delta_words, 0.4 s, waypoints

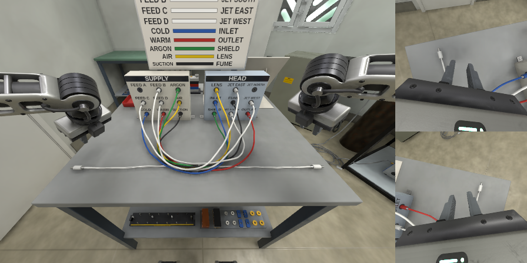R 351 255 321, 51 82 26, 46 0 -89, 28. L -350 287 318, -51 82 26, 46 0 89, 28. Base. Head 0 40. Camera 404, 0 64 76, 100 0 0

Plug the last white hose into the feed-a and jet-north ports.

R right 61 down 102 near 46 cw 27 L left 60 down 69 near 45 ccw 27 B500500500
